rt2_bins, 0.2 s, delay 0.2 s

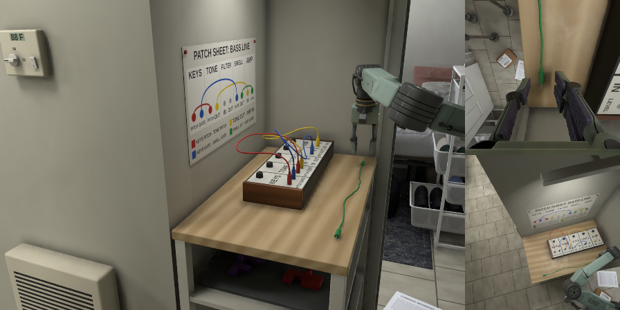R 550 161 69, 5 -7 -100, 76 65 -1, 41. Base. Camera -404 1111 484, 85 -41 -32, -44 -90 -3

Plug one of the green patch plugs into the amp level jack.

0 127 128 115 128 128 128 210 128 128 128
